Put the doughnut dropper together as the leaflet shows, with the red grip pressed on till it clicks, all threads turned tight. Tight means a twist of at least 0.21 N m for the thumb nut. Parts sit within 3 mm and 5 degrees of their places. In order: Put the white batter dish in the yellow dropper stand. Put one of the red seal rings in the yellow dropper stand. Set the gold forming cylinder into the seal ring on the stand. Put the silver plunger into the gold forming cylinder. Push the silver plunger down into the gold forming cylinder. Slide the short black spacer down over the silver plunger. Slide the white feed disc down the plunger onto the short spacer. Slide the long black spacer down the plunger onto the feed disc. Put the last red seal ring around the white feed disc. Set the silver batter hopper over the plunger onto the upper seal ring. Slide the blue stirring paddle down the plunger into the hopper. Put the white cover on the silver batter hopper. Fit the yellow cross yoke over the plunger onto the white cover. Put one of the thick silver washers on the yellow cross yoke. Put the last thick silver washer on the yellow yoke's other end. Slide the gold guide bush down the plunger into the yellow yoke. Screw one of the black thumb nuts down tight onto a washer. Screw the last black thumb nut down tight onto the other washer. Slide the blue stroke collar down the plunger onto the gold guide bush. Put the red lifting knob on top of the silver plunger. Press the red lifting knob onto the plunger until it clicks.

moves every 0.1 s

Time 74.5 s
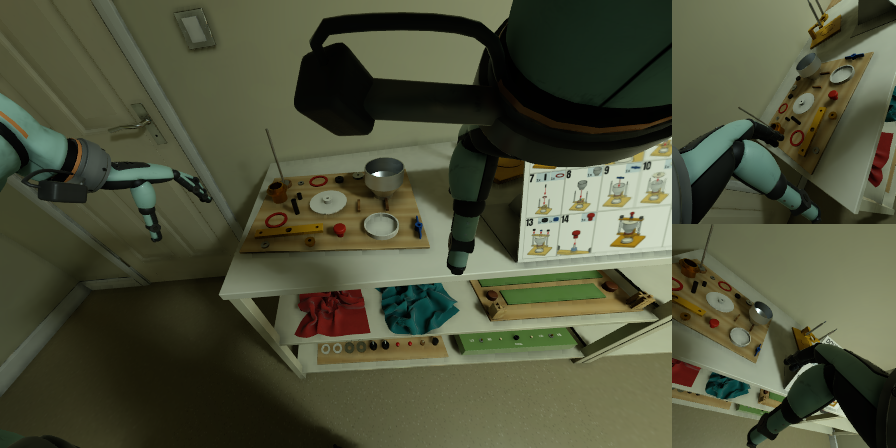C543 R525536286500600500538500593081t513490603i518589604m503590605e588493240 L430553319500600500462500407081t513510603i518411604m503410605e371546258 E524527

R501499498 L500498498
R500495498e499495497 L500495498
R499487497501500500500e496484491 L500487497501500500500e499486497
R499479496e495475487 L500479496e498475494
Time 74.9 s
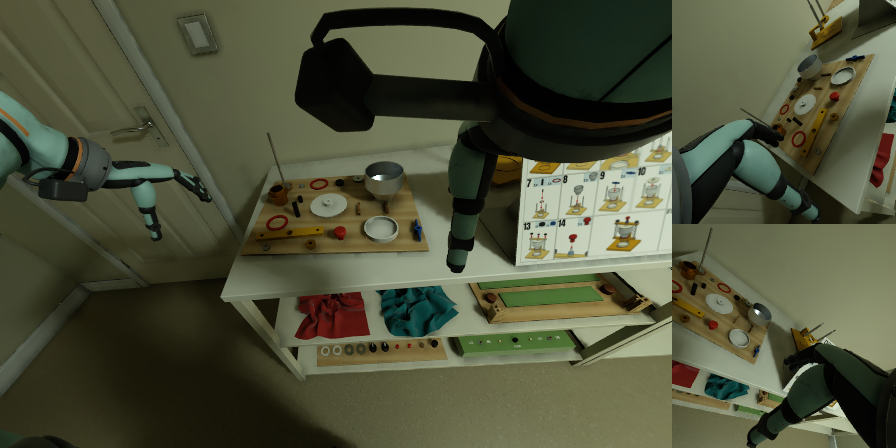C543 R525536287500600500538500593081t513490603i518589604m503590605e587493239 L431553320500600500462501407081t513510603i518411604m503410605e371547259 E524527

R500473495e495471486 L500473496e498470495
R501472497e495472488 L500472497e499469497
R501478499e495475491 L501476499e499471497
R501482500e496478493 L501481500e499474497
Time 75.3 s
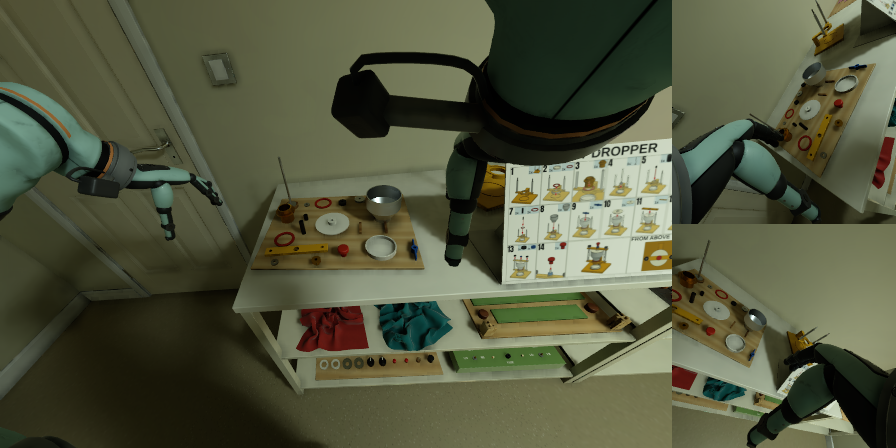C540 R529537293500600500538499592081t513490603i518589604m503590605e588493240 L434555327500600501461501408081t513510603i518411604m503410605e373547266 E524527

R502482501e496479494 L501482500e499476497
R501481501e496479494 L501481500e499475497
R501484500e496480495 L501483500e499476498
R502490500500500500500e497482498 L501489499500500500500e499479497
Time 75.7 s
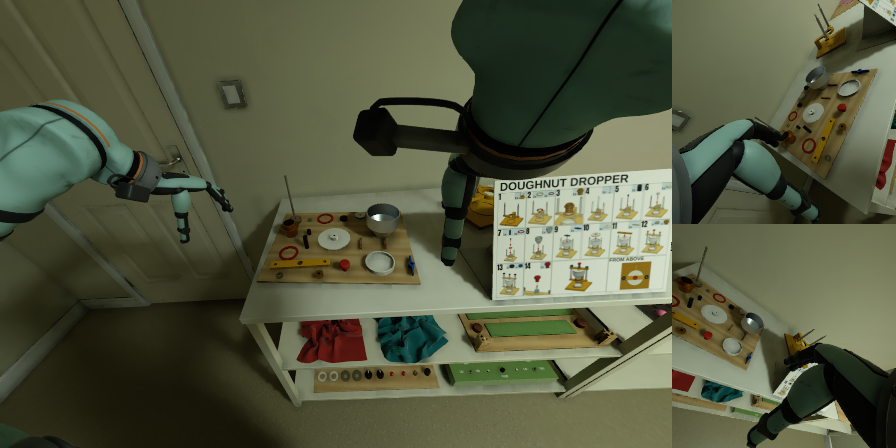C537 R531541300500600500539500592081t513490603i518589604m503590605e589494242 L437559333500600500461500408081t513510603i518411604m503410605e375547270 E524527

R502497500e499491500 L501496500e499489499
L501499500500500500500e500499501
hold
hold
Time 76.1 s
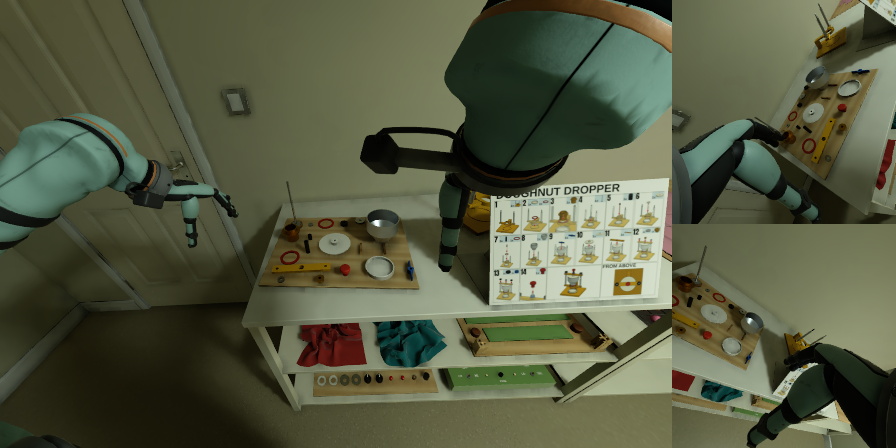C537 R532544301500600500539500592081t513490603i518589604m503590605e589494243 L438561335500600500461500408081t513510603i518411604m503410605e376547271 E524527

hold
B501500499
B506498494
B514495486
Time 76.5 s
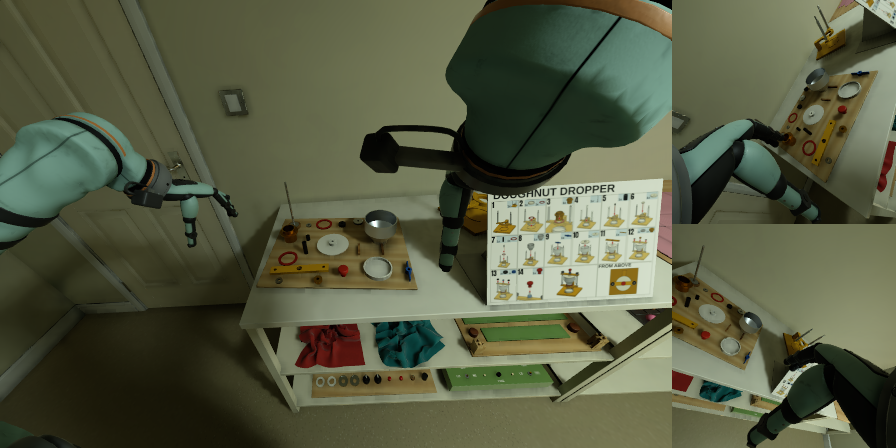C536 R532543301501600500539499592081t513490603i518589604m503590605e589494244 L438561335501600500461501408081t513510603i518411604m503410605e376547271 E524527

B524491477
B533487469
B540484462
B547482455
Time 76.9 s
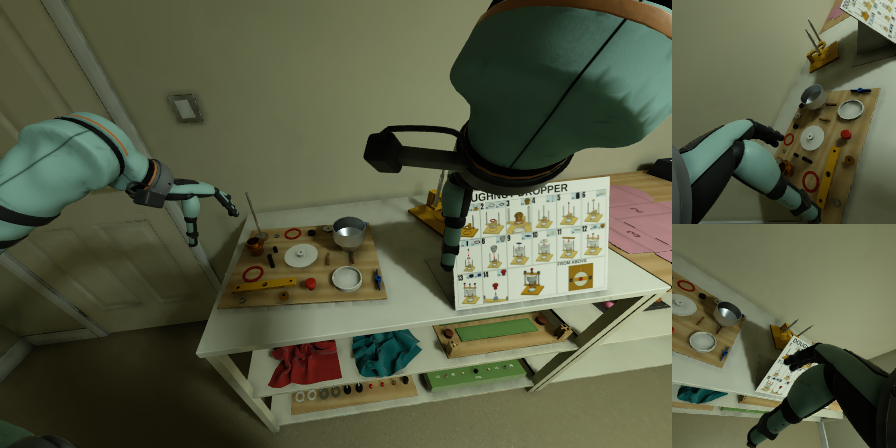C537 R533544301500600500539500592081t513490603i518589604m503590605e588494243 L438561335500600500461500408081t513510603i518411604m503410605e373546267 E524527

B552479449
B557477445
B559476442
L502498498 B561475440
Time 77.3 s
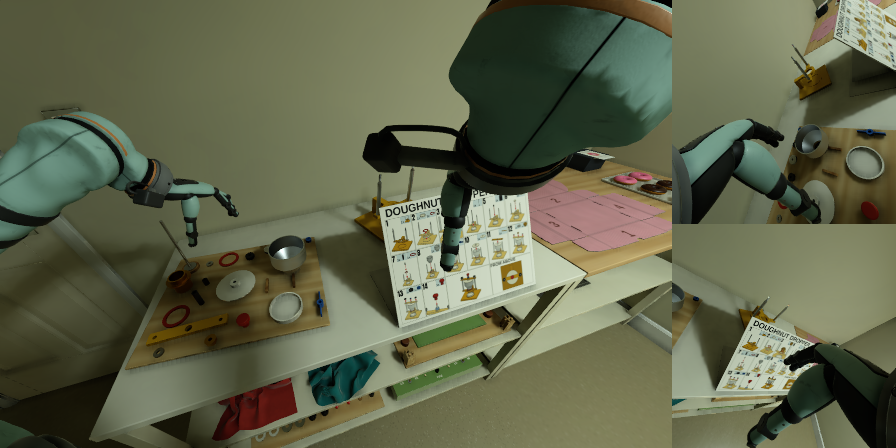C537 R533544301500600500539500592081t513490603i518589604m503590605e587494242 L438561335500600500461500408081t513510603i518411604m503410605e372546265 E524527

B562475440
B562475441
B559476443
B555477446
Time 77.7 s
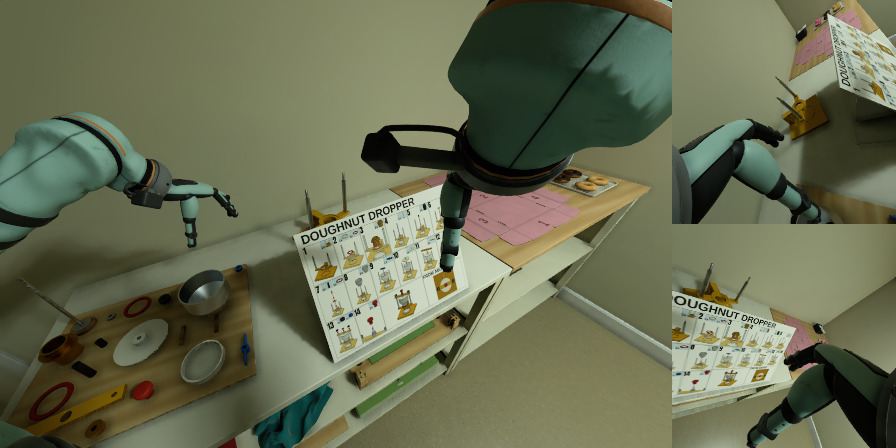C537 R532544301500600500539500592081t513490603i518589604m503590605e586494241 L438561334500600500461500408081t513510603i518411604m503410605e372547265 E524527

B551479450
B545482456
B538485463
B530489471
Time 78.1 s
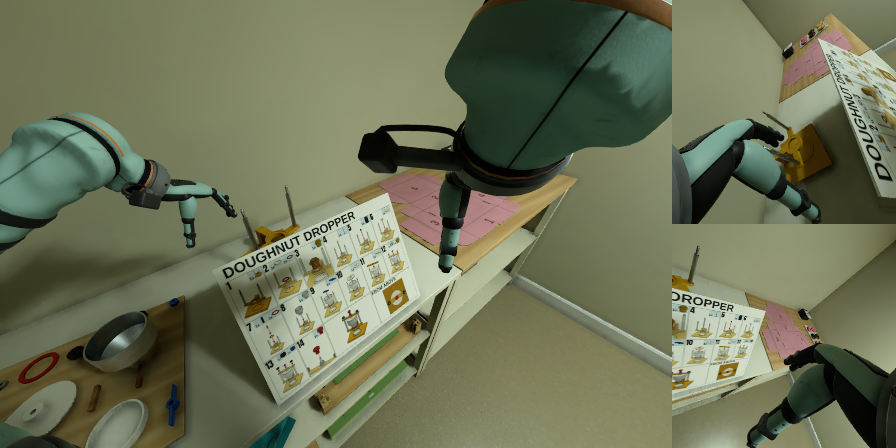C537 R532544300500600500539500592081t513490603i518589604m503590605e586494241 L437561334500600500461500408081t513510603i518411604m503410605e372547267 E524527

B522492479
B513495488
hold
hold
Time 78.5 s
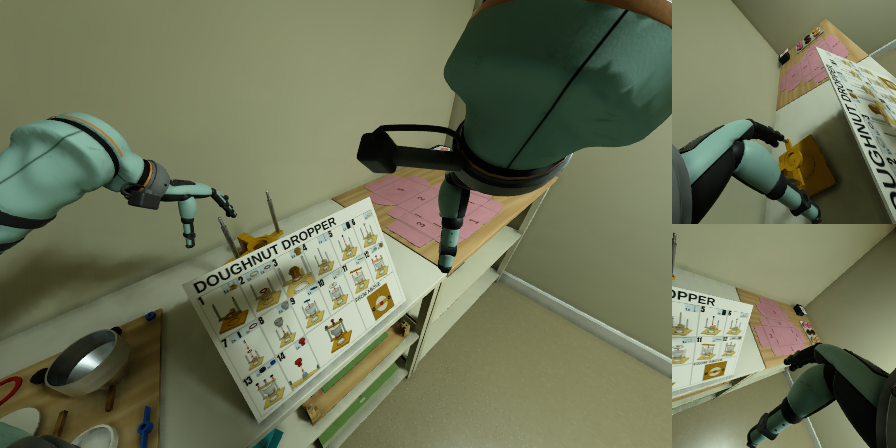C537 R532544300500600500539500592081t513490603i518589604m503590605e588494242 L437561334500600500461500408081t513510603i518411604m503410605e375547270 E524527

hold
hold
hold
hold
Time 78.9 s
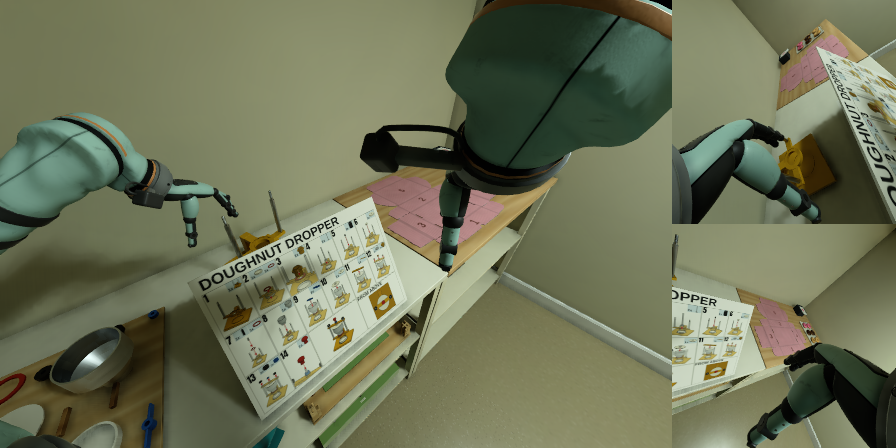C537 R532544301500600500539500592081t513490603i518589604m503590605e589494243 L438561335500600500461500408081t513510603i518411604m503410605e376547271 E524527

hold
hold
hold
E512506
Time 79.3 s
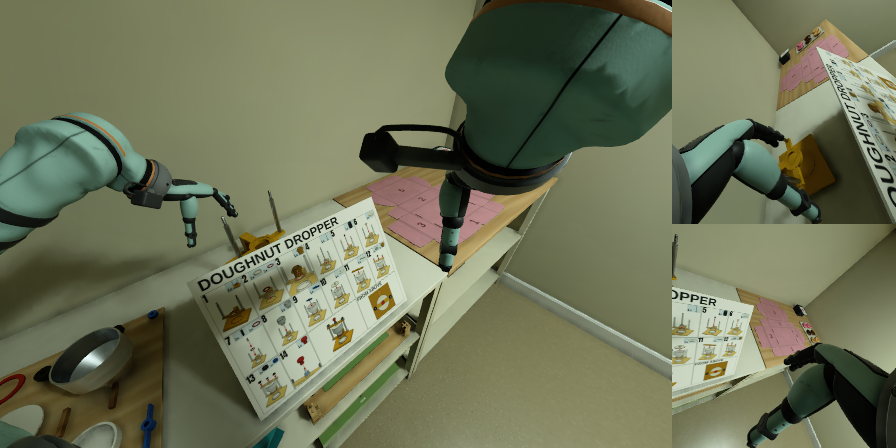C537 R532544301500600500539500592081t513490603i518589604m503590605e589494243 L438561335500600500461500408081t513510603i518411604m503410605e376547271 E524528

E538519
E569534
E591545
E593546
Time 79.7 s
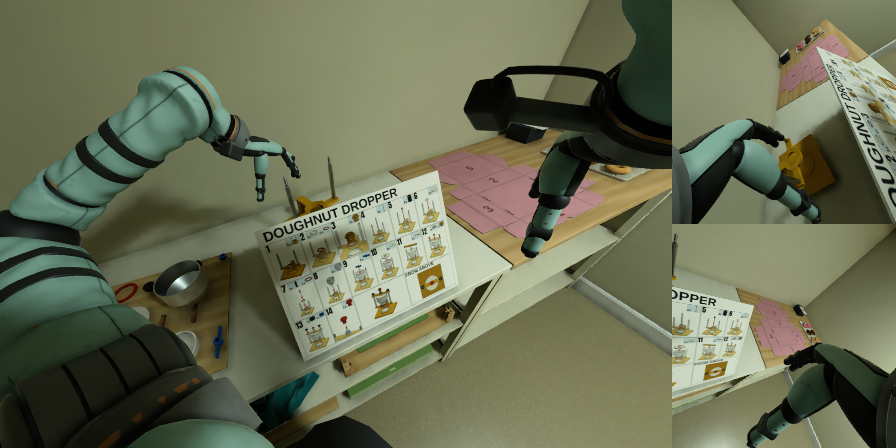C543 R553541291500600500564500577081t513490603i518589604m503590605e590491219 L472558350500600500436500423081t513510603i518411604m503410605e394544307 E541536

E573536
hold
hold
hold
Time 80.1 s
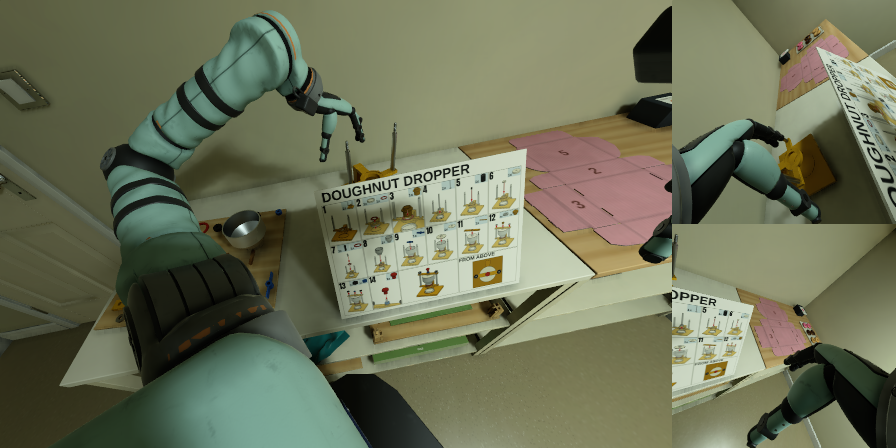C547 R565540281500600500578500563081t513490603i518589604m503590605e587490203 L497557355500600500422500437081t513510603i518411604m503410605e413543328 E552541

hold
hold
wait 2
L491499495t500495501i500505501m500505500
L481500490t500490501i500510501m500511500
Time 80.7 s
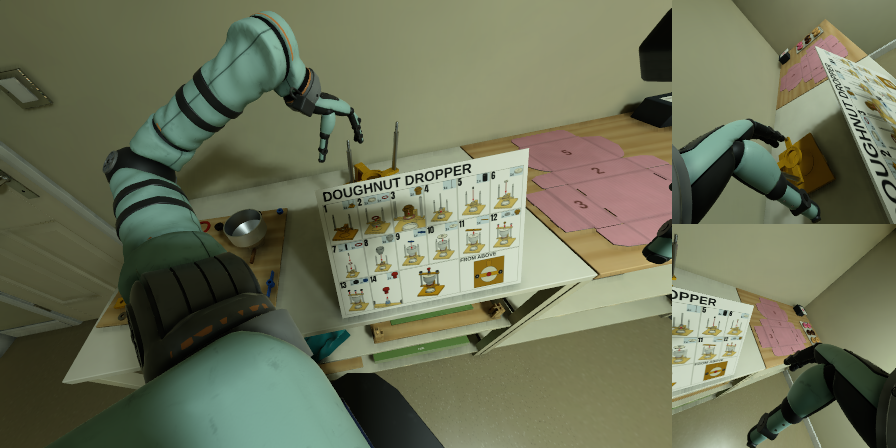C547 R565540281500600500578500563081t513490603i518589604m503590605e587490202 L495557354500600500422500437081t513508604i518414605m503413605e412544328 E552541

L470502485500502500500t500489501i500512501m500512500
L461505481500504500500t500487500i500512500m500512500
L456507480500504501500t500489500i500511500m500512500
L454508479500503501500t500489500i500511500m500512500
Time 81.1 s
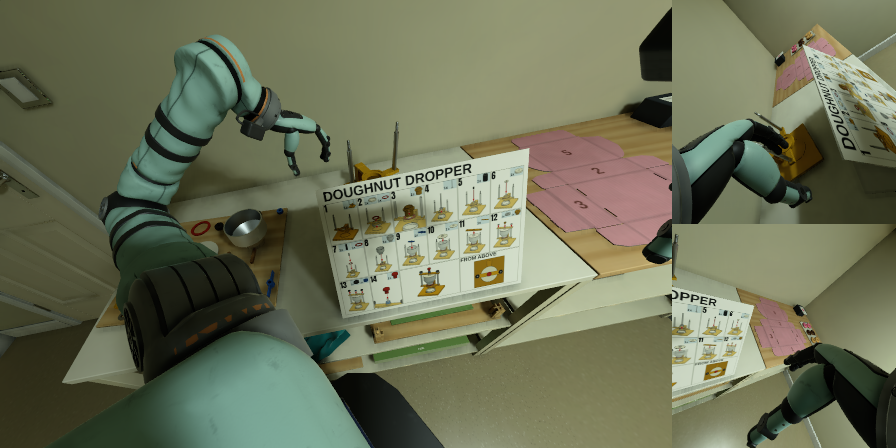C547 R565539281500600500578500563081t513490603i518589604m503590605e588490202 L478560346501600501419501441052t513493605i518429606m504429605e403558319 E552541

L454509478500503501500t500487500i500511500m500512500
L454510478499503501500t500488500i500512500m500512500
L455513479499503501500t500490500i500506500m500505500e485530459
L457518480499503501500t500497500i500506500m500505500e490532458
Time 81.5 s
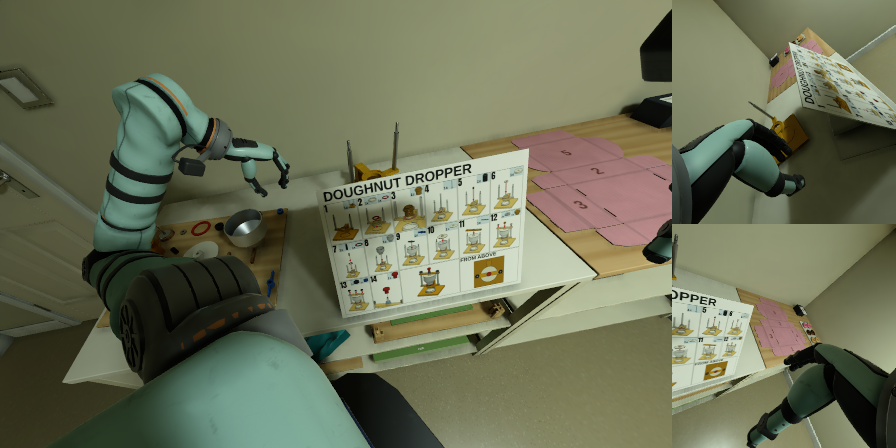C547 R565540281500600500578500563081t513490603i518589604m503590605e588490203 L456568336501600501416501445027t513480605i518441606m504440605e394576296 E552541

L459523481499503501500t500497500i500503500m500503500e494532455
L461527482500503501500t501491498i500508498m500505499e500533454
L464531483500503501500t500498500i500501500m500502500
L466534484499502501500i500499500e506526451
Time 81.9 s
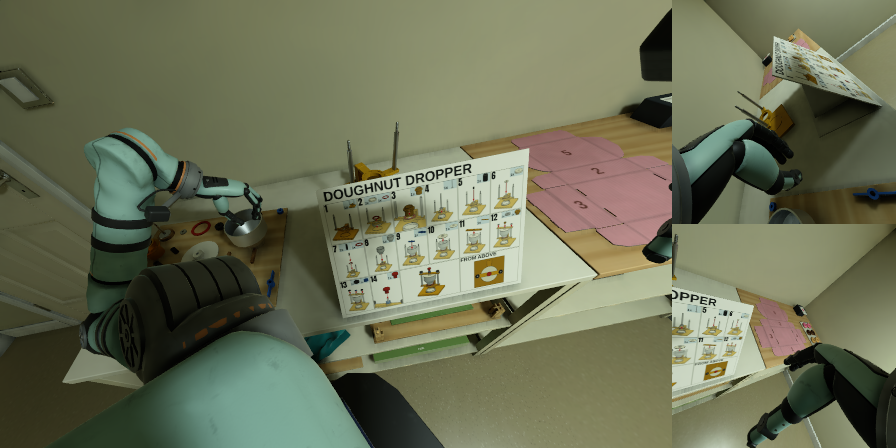C547 R565540281500600500578500563081t513490603i518589604m503590605e588490203 L442580330501600501415501448018t513476604i518446605m504444605e395588281 E552541

L467535485499502501500e507519450
L467536485500502501500e511516453
L468536485500502501500e516518461
L468535485500502501500e516514465
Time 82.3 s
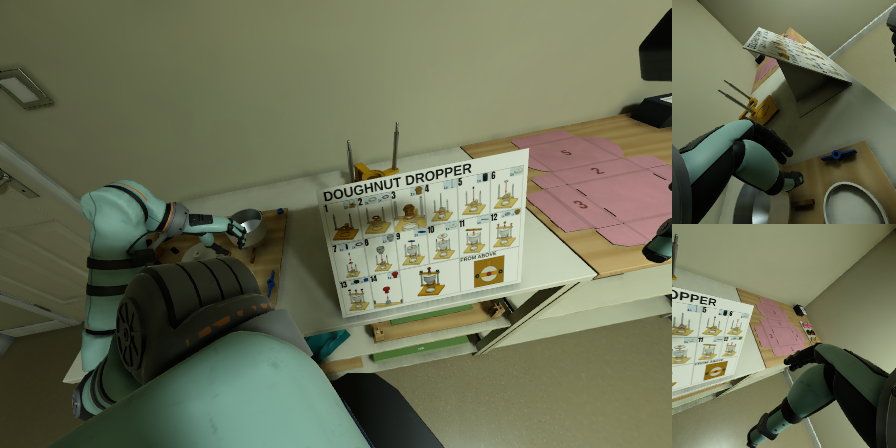C547 R565540281500600500578500563081t513490603i518589604m503590605e588490203 L428597324501600501413501451021t513478605i518444605m504444605e401597260 E552541

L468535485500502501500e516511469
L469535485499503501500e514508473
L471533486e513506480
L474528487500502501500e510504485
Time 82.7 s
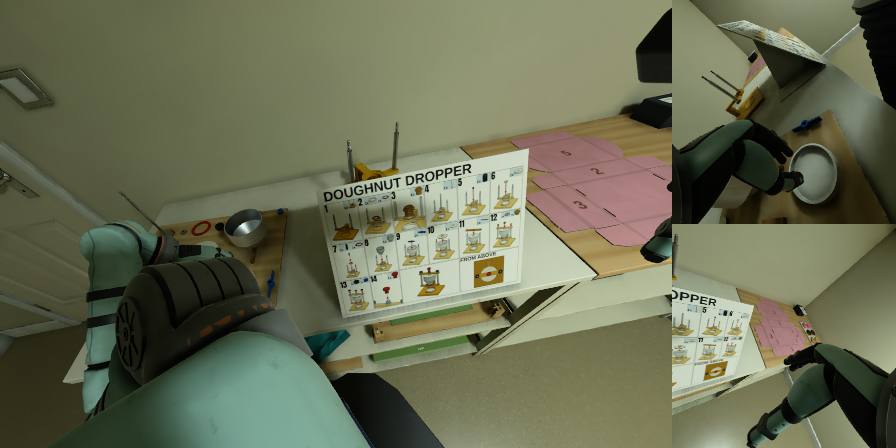C547 R565540281500600500578500563081t513490603i518589604m503590605e588490203 L414613318501600500411500454021t513478605i518444605m504444605e408601249 E552541

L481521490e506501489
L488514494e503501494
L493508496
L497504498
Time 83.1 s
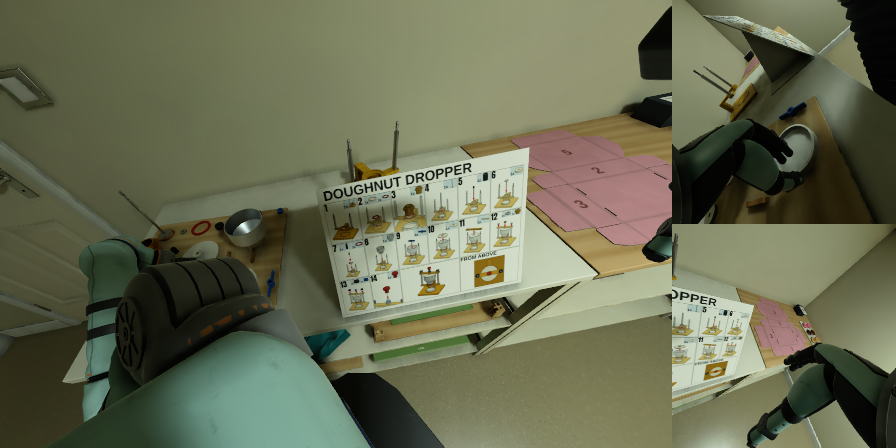C547 R565539281500600500578500563081t513490603i518589604m503590605e588490203 L409619315500600500411500455021t513478605i518444605m504444605e410602245 E552541

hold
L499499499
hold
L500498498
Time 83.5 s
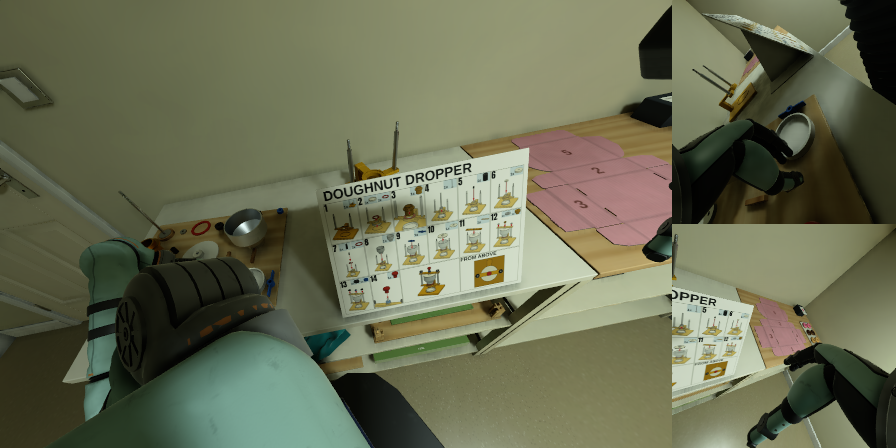C547 R565539281500600500578500563081t513490603i518589604m503590605e588490203 L409619316500600500411500455021t513478605i518444605m504444605e410602245 E552541

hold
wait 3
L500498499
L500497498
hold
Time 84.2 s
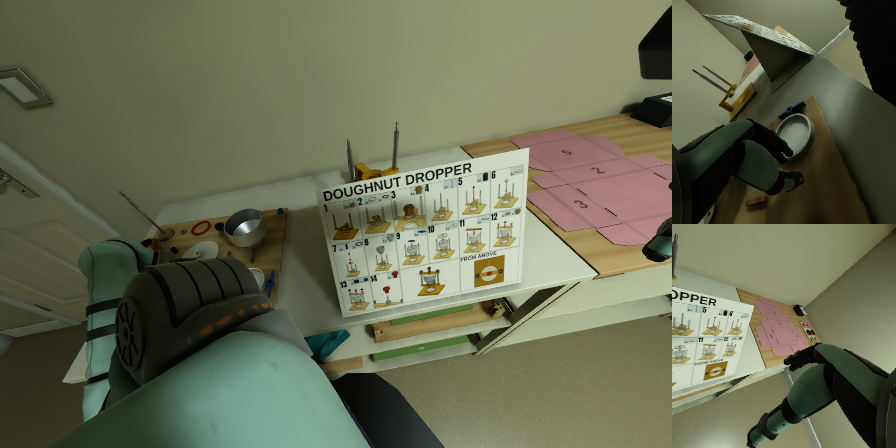C547 R565539281500600500578500563081t513490603i518589604m503590605e588490203 L409619315500600500411500455021t513478605i518444605m504444605e410602245 E552541

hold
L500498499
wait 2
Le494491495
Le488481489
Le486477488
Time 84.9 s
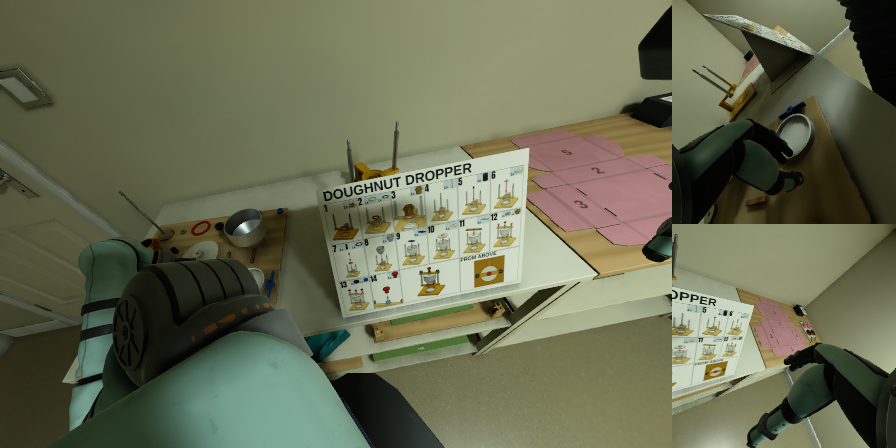C547 R565540281500600500578500563081t513490603i518589604m503590605e588490203 L409619315500600500411499455021t513478605i518444605m504444605e407598242 E552541

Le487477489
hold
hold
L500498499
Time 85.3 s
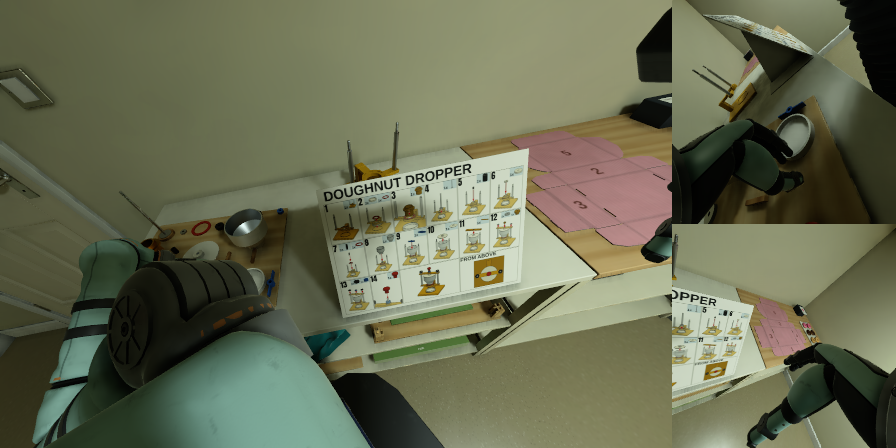C547 R565540281500600500578500563081t513490603i518589604m503590605e588490203 L409619315500600500411500455021t513478605i518444605m504444605e404592240 E552541

L503496499500502500500
L506495500500505500500
L510496501501508499500
L513498502501510499500
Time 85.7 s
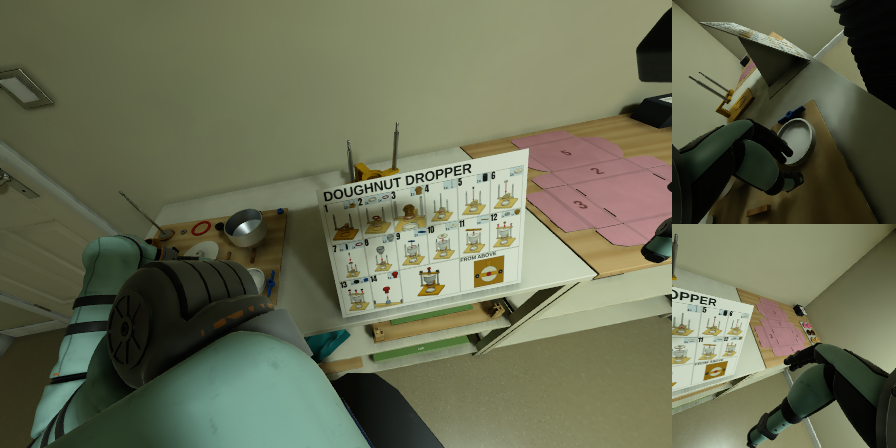C547 R565540281500600500578500563081t513490603i518589604m503590605e588490203 L412618316500600500408500461021t513478605i518444605m504444605e403591241 E552541

L512499501500509500500
L508499500500507500500
L504500500
L502501499
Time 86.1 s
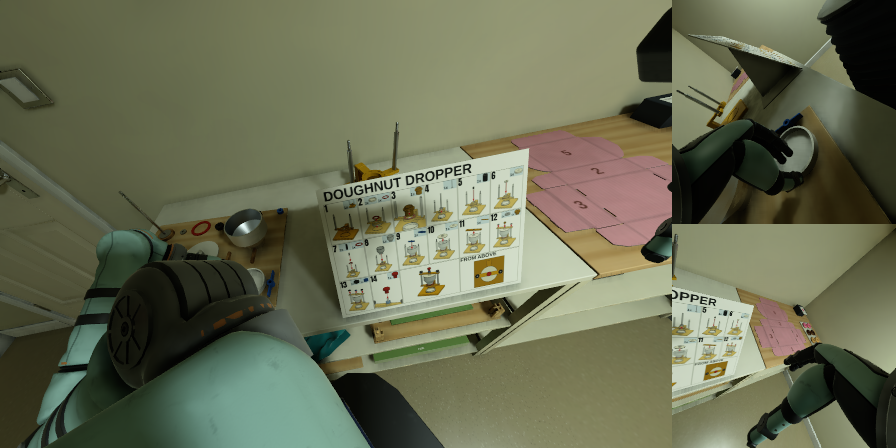C547 R565540281500600500578500563081t513490603i518589604m503590605e588490203 L415618317500600500404500471021t513478605i518444605m504444605e402591243 E552541

L501500499
L501499499
hold
hold
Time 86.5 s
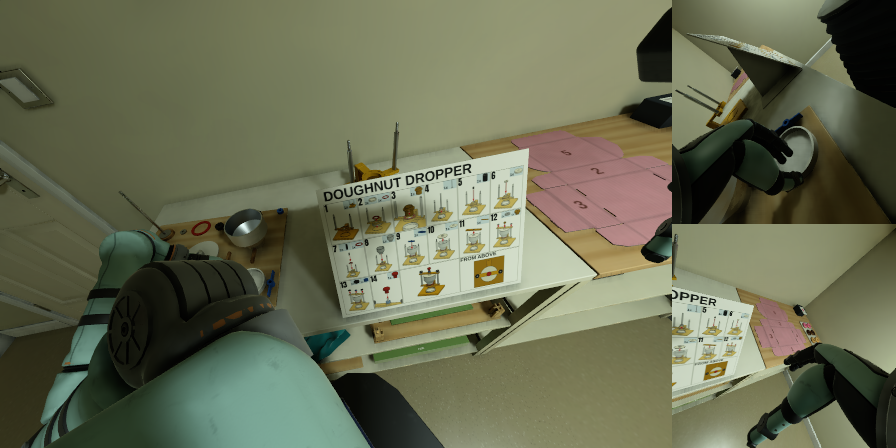C547 R565540281500600500578500563081t513490603i518589604m503590605e588490203 L416619317500600500404500471021t513478605i518444605m504444605e402592243 E552541

hold
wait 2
L500506499
L500514499500501500500
L500514499
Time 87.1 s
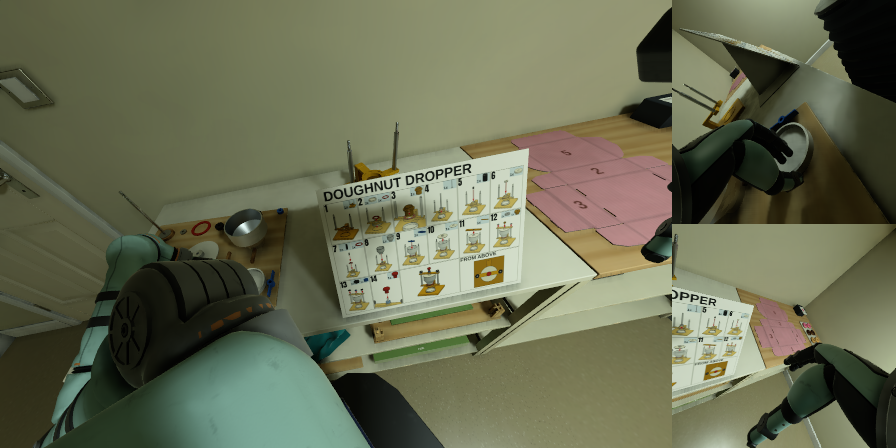C547 R565540281500600500578500563081t513490603i518589604m503590605e588490203 L416623317500600500404500471021t513478605i518444605m504444605e403594243 E552541

L500510499
L500506498
L500503498
L500500499
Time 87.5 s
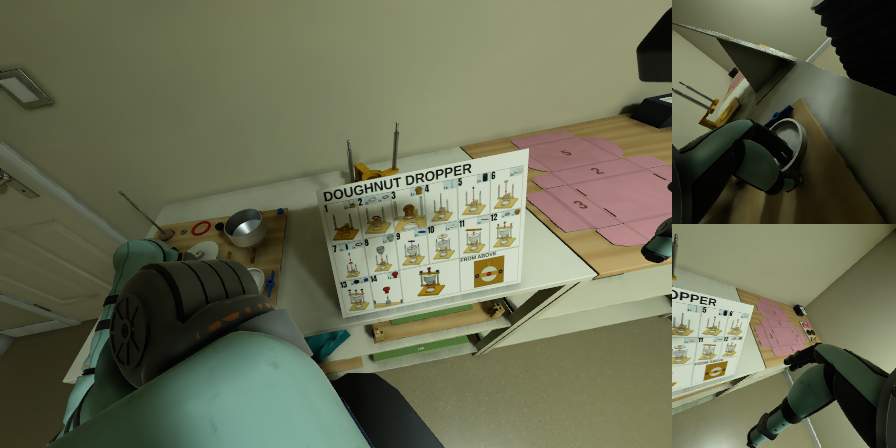C547 R565540281500600500578500563081t513490603i518589604m503590605e588490203 L416626317500600500404500471021t513478605i518444605m504444605e405596243 E552541

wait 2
Lt500497500i500503500m500503500
Lt500494500i500505500m500505500
Li500505500m500505500
Lt500495500i500505500m500505500
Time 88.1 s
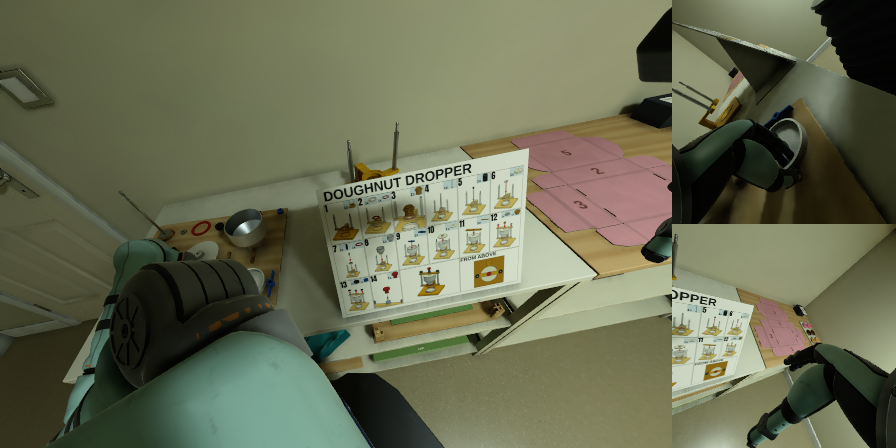C547 R565540281500600500578500563081t513490603i518589604m503590605e588490203 L416626317500600500404500471013t513473605i518448605m504448605e405596243 E552541

Lt500495500i500505500m500505500
Lt500495500i500505500m500505500
L500499499t500495500i500506500m500506500
Lt500495500i500506500m500506500
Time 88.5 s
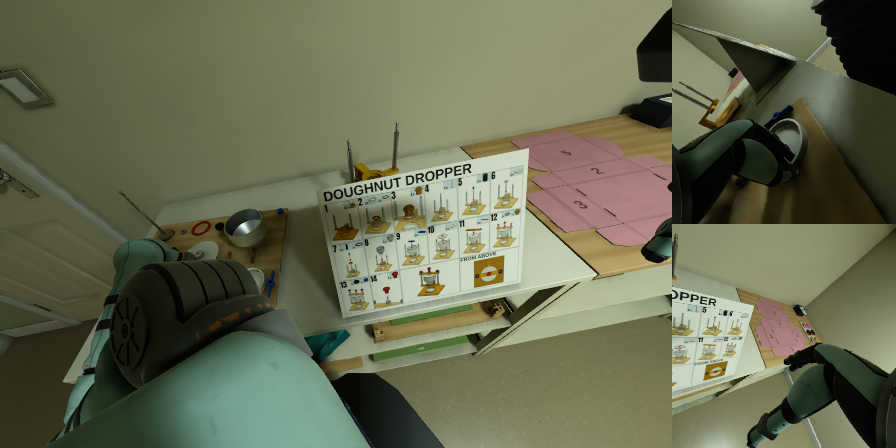C547 R565540281500600500578500563081t513490603i518589604m503590605e588490203 L416627317500600500404500471002t513468605i518453606m504453606e405596243 E552541

Lt500498499i500503499m500501499
Lt500491496i500505497m500502498
Lt501484493i499508496m500504497
Lt502480491i499510495m500506497
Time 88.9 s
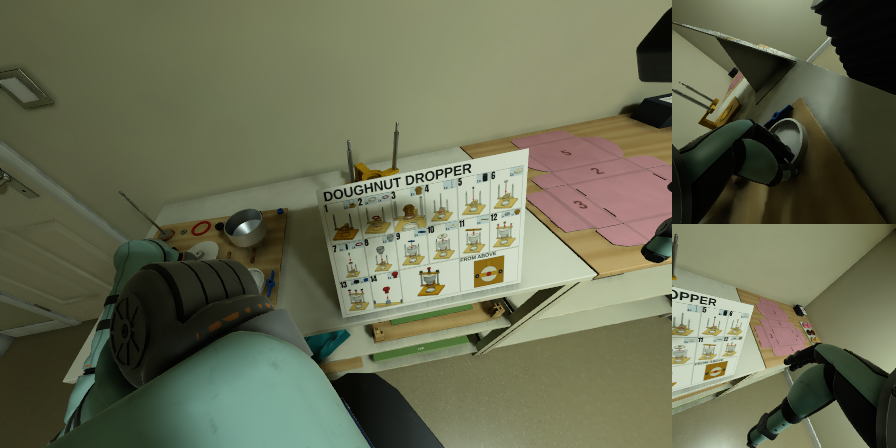C547 R565540281500600500578500563081t513490603i518589604m503590605e588490203 L416627317500600500404500471000t513467604i518455605m503454605e405596243 E552541

Lt502482492
L500497499i499511495
L500492499
L500486499
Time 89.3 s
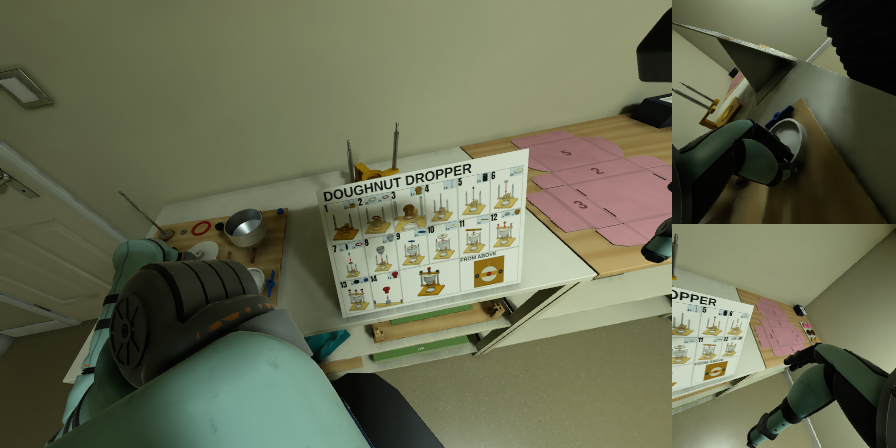C547 R565540281500600500578500563081t513490603i518589604m503590605e588490203 L416625317500600500404500471000t513466604i517455605m503454605e404594243 E552541

L500486498
L499489498
L500492499
L500494499e500501501
